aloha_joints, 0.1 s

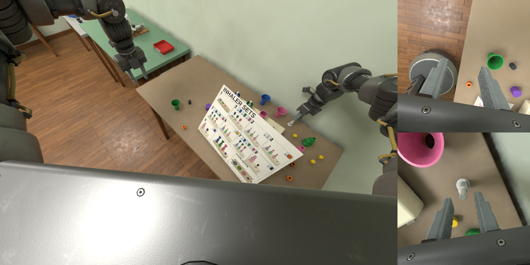R joints 83 38 -119 45 -61 19 -107, 598 -519 918, 0 0 -100, 50 -86 0, 31. L joints 108 31 -119 77 -74 19 -1, 609 331 1112, 0 0 -100, 71 -71 0, 45. Torso joints 866. Camera 114 6 1543, 47 4 -88, 9 -100 0
[1.885, 0.545, -2.077, 1.340, -1.298, 0.335, -0.011, 0.41, 1.443, 0.671, -2.083, 0.779, -1.057, 0.329, -1.876, 0.28, 0.866]

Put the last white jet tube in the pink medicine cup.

[1.885, 0.544, -2.077, 1.339, -1.298, 0.336, -0.011, 0.41, 1.418, 0.659, -2.085, 0.753, -1.038, 0.336, -1.878, 0.28, 0.866]
